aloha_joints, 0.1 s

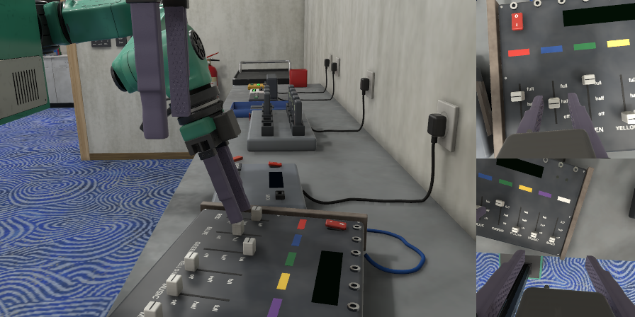R joints -23 133 35 103 129 -85 33, 450 -284 1139, 0 0 -100, 0 -100 0, 80. L joints 98 11 -108 102 73 -70 86, 486 -73 962, 34 -6 -94, -18 -98 0, 32. Torso joints 796. Camera 544 -659 1206, -9 96 -28, 100 9 -3
[1.704, 0.189, -1.888, 1.776, 1.270, -1.213, 1.499, 0.40, -0.410, 2.319, 0.603, 1.792, 2.244, -1.485, 0.570, 1.00, 0.796]

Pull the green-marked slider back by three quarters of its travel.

[1.712, 0.092, -1.858, 1.658, 1.325, -1.232, 1.462, 0.40, -0.412, 2.319, 0.603, 1.790, 2.243, -1.484, 0.568, 1.00, 0.796]
